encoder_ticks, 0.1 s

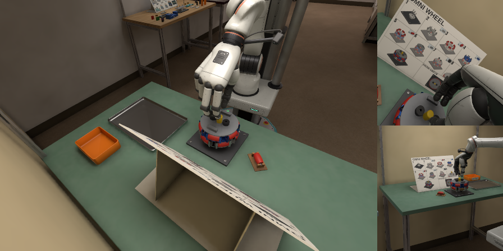R joints -8 -3 98 -28 58 5, 625 59 165, 0 -1 -100, 99 -13 0, 36, tips 21 38 176, 34 95 178, 9 95 178, -14 57 94, -31 55 85. Torso joints 299. Camera 1068 231 555, -59 -40 -71, -52 85 -5
1962,2016,3163,1732,2708,2101,36,21,38,176,34,95,178,9,95,178,-14,57,94,-31,55,85,299

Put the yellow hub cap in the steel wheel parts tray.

1961,2010,3173,1730,2696,2109,34,21,39,176,34,94,178,9,94,178,-14,57,94,-30,55,85,299
